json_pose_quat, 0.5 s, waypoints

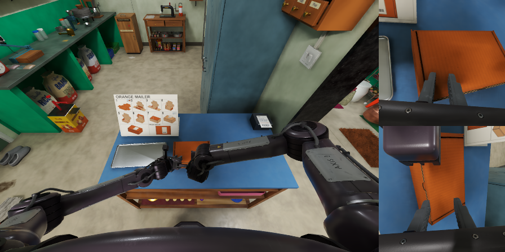R 461 -31 965, 63 0 -78, 78 0 63, 40. L 505 65 896, 64 -33 -69, -27 -94 20, 20. Base. Head 0 50. Camera 133 1 1628, 64 0 -77, 0 -100 0
{"right": {"position": [0.461, -0.031, 0.965], "rotation": [0.236, 0.667, 0.667, 0.234], "gripper": 0.040}, "left": {"position": [0.505, 0.065, 0.896], "rotation": [0.145, 0.916, -0.090, 0.363], "gripper": 0.020}, "base": [0.000, 0.000, 0.000], "head": [-0.002, 0.872]}

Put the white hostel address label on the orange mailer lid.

{"right": {"position": [0.515, -0.116, 0.998], "rotation": [0.255, 0.642, 0.671, 0.269]}, "left": {"position": [0.514, 0.068, 0.956], "rotation": [0.137, 0.923, -0.121, 0.339]}}
